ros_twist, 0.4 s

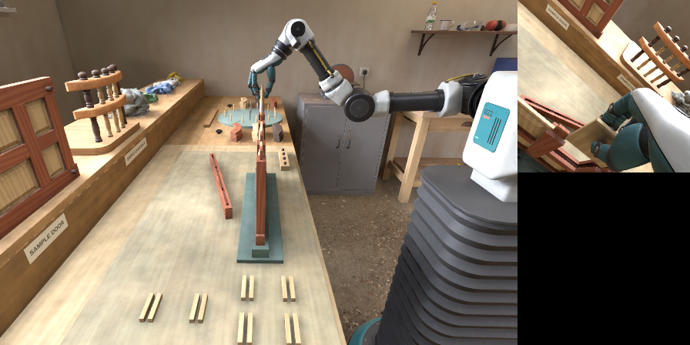R 656 -302 392, 1 0 -100, 99 14 1, 10, tips 15 34 124, 22 59 126, 5 59 125, -13 56 121, -28 55 109. Base. Camera 645 724 598, 2 -90 -44, -100 -2 1

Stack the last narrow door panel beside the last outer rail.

twist: {linear: {x: 0.000, y: 0.000, z: -0.024}, angular: {x: 0.00, y: 0.00, z: 0.00}}
gripper: {position: 0.000}
thumb: {thumb_x: 0.000, thumb_y: 0.000, thumb_z: 0.000}
index: {index_x: 0.000, index_y: 0.000, index_z: 0.000}
middle: {middle_x: 0.000, middle_y: 0.000, middle_z: 0.000}
ring: {ring_x: 0.000, ring_y: 0.000, ring_z: 0.000}
little: {little_x: 0.000, little_y: 0.000, little_z: 0.000}
cmd_vel: {linear: {x: 0.000, y: 0.000}, angular: {z: 0.000}}
